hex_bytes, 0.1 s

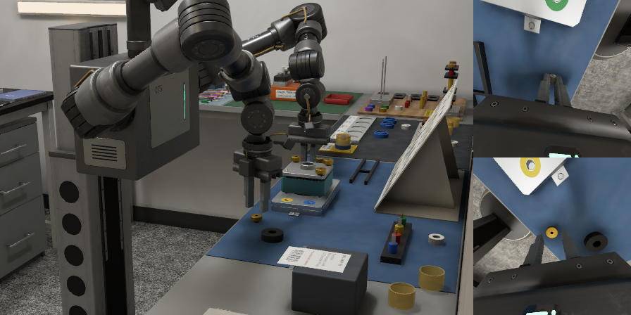R 45 523 1437, -1 100 0, 71 1 -70, 35. L 200 542 1796, -1 100 1, -94 -1 34, 10. Base. Camera 566, 0 28 96, 100 0 0

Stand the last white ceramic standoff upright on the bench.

800800800800800800AF6800800800800800800EE6800800800
